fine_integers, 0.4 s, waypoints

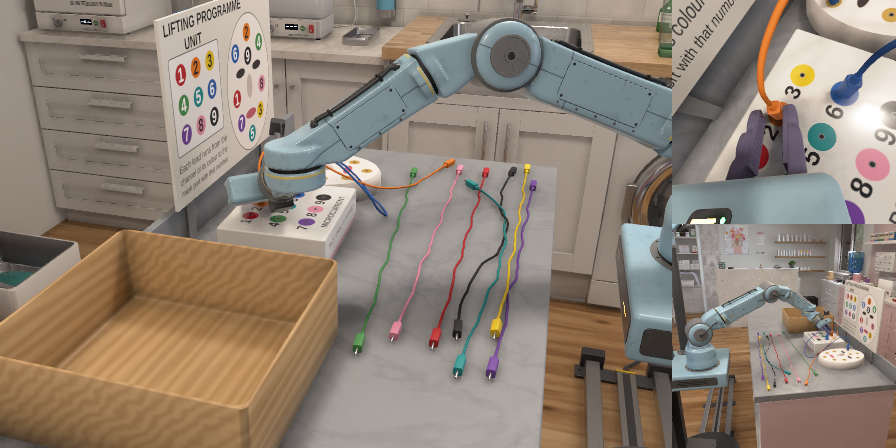R 771 142 80, 52 -63 -57, -77 -64 1, 20. Base. Camera 342 1142 554, 26 -86 -44, -96 -29 0
77121,14234,8013,22444,-10553,11635,1994,0,0,0

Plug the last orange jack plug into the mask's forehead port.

74780,15923,11477,21704,-12129,10596,1994,1,-3,0
